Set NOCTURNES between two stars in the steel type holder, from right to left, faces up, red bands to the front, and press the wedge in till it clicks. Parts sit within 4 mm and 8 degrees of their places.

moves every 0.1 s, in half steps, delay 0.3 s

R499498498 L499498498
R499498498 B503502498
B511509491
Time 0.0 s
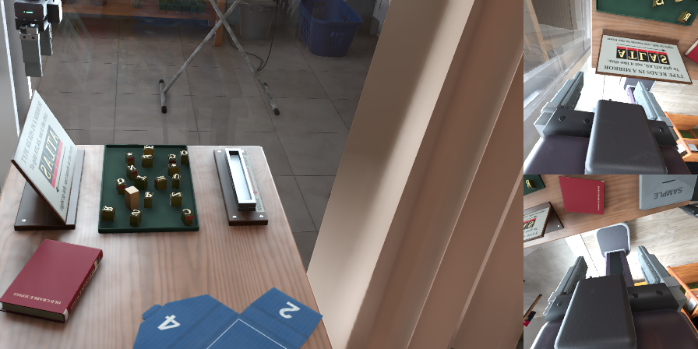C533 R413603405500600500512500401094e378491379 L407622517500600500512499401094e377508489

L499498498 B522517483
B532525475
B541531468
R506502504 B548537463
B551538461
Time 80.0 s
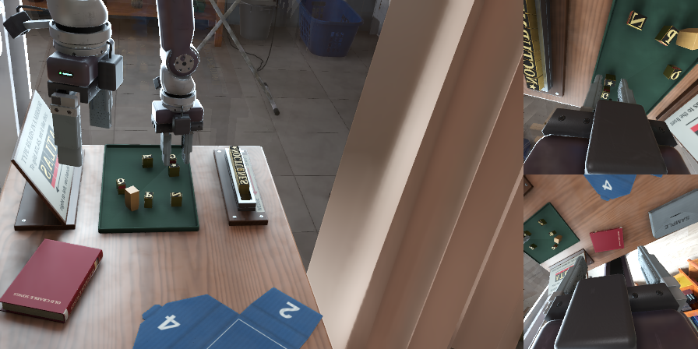C533 R456603419500600500487500401094e415492402 L474667513500600500406500466031e458542506

hold
L497510499
L497522499
L499524498
L500520500
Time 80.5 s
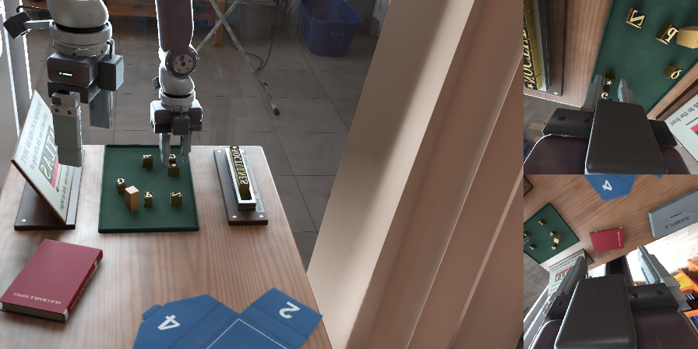C533 R456603419500600500487500401094e415492402 L474668513500600500406500466031e458542507

L500514500
L497508499
hold
hold
L499498498500500500469
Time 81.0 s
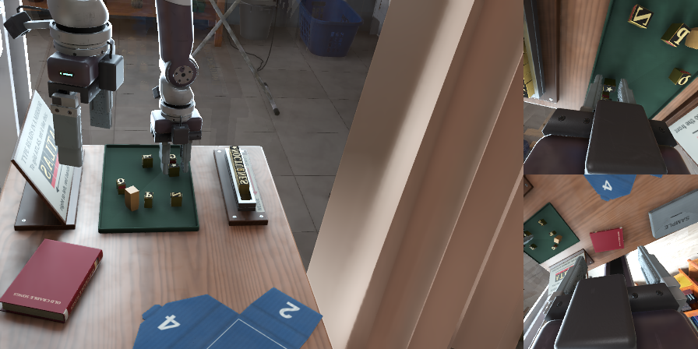C533 R456603419500600500487500401094e415492402 L474673513500600500406500466031e459547507

hold
hold
hold
hold
hold
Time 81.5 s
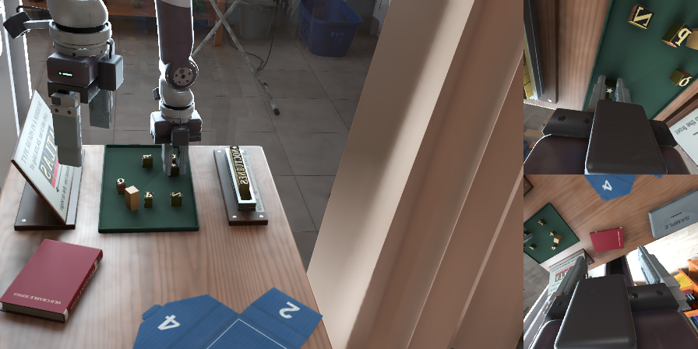C533 R456603419500600500487500401094e415492402 L474674513500600500406500466020e459548507

L509484495
L520466486500502500500
L547440471500506500500
L571426456500510500500
L587438447500512500500
L594464443500512500500
L594486445500510500500
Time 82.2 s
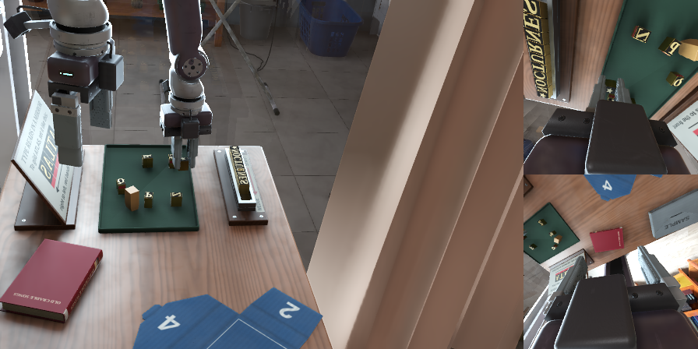C533 R456603419500600500487500401094e415492402 L481666509500600500405500469020e460543503

L593496447499510498500
L578506453499510498500
L560512462499508498500
L536512478
L514508491
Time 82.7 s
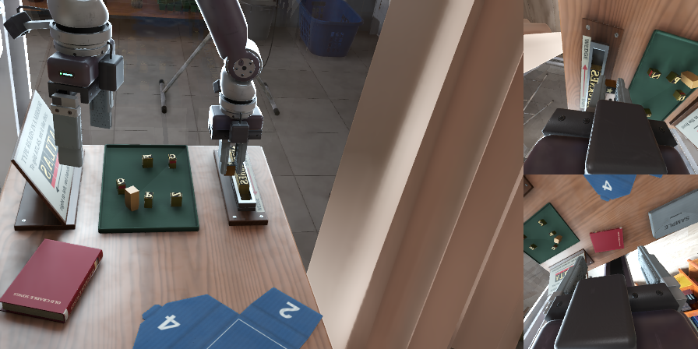C533 R456603419500600500487500401094e415492402 L505659496499600500402499478020e465543491

L501504497
L498500501
hold
hold
hold
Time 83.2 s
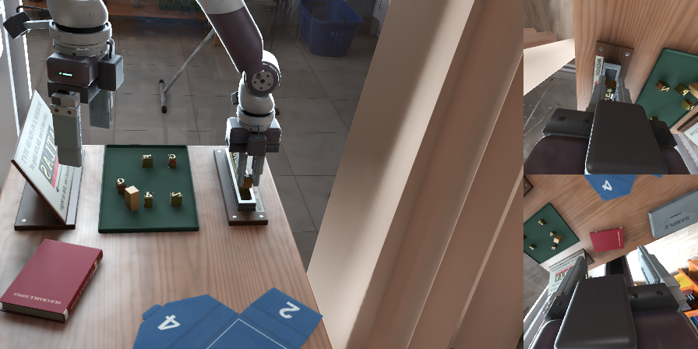C533 R456603419500600500487500401094e415492402 L512662492500600500402500481020e467551487

L498510501
L496520501
L496524501
L498518501
L498516501
L498512501
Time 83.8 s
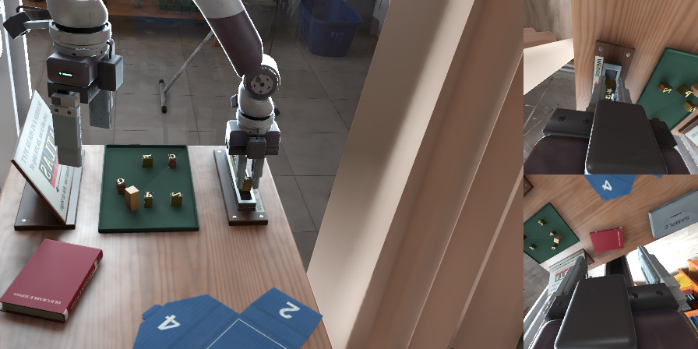C533 R456603419500600500487500401094e415492402 L512665492500600500402500481020e468553487

L496508501
L497502503500502500500
L497498503
hold
hold
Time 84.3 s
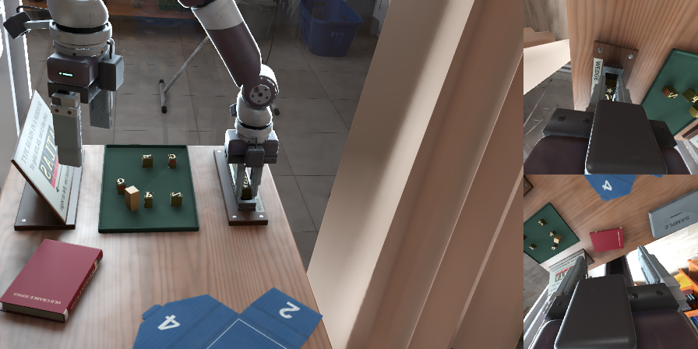C533 R456603419500600500487500401094e415492402 L512669493500600500402500481020e468558488

hold
L497498499502500499511
hold
L497498499500500500500
hold
